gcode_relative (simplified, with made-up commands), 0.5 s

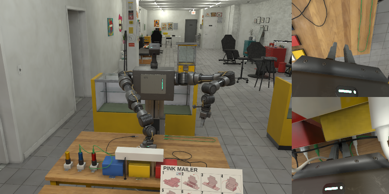R 700 5 39, 40 0 -92, 0 -100 0, 12. L 415 387 205, -4 -13 -99, -94 34 0, 23. Base. Camera 2122 126 943, -95 -9 -30, -10 100 0

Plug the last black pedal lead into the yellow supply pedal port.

T1 G91 G1 X-10.7 Y-0.4 Z-0.1 A0.0 B0.0 C0.0 S0.5
